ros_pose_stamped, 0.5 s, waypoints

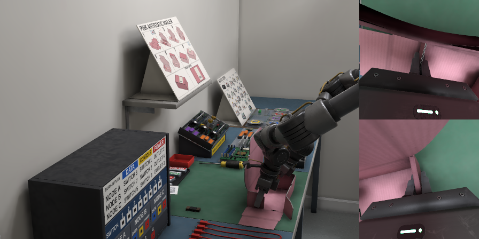R 561 -57 25, 57 3 -82, 5 -100 0, 12. L 544 150 24, 28 2 -96, 9 -100 0, 2. Base. Camera 57 1805 814, 42 -87 -27, -90 -43 -1
right_pose: {position: {x: 0.5611, y: -0.0568, z: 0.0250}, orientation: {x: -0.953, y: -0.024, z: -0.301, w: 0.010}}
right_gripper: {position: 0.0118}
left_pose: {position: {x: 0.5436, y: 0.1503, z: 0.0238}, orientation: {x: -0.989, y: -0.045, z: -0.142, w: 0.006}}
left_gripper: {position: 0.0021}
base: {forward: 0.0000, left: 0.0000, turn_left: 0.000}

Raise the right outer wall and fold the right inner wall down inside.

right_pose: {position: {x: 0.5634, y: -0.0552, z: 0.0207}, orientation: {x: -0.950, y: -0.024, z: -0.311, w: 0.009}}
right_gripper: {position: 0.0064}
left_pose: {position: {x: 0.5438, y: 0.1504, z: 0.0157}, orientation: {x: -0.990, y: -0.040, z: -0.135, w: 0.004}}
left_gripper: {position: 0.0000}
